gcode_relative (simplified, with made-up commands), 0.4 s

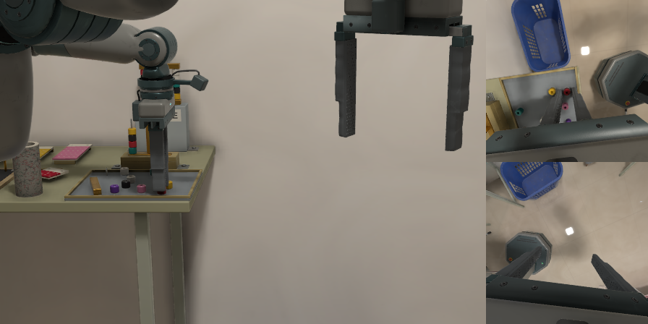R 389 -460 1036, 0 0 -100, 0 -100 0, 128. L 620 151 828, 0 0 -100, -84 -54 0, 25. Camera -477 -885 1244, 77 59 -25, 60 -80 -2

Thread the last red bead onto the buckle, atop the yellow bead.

T2 G91 G1 X0.3 Y1.0 Z-3.3
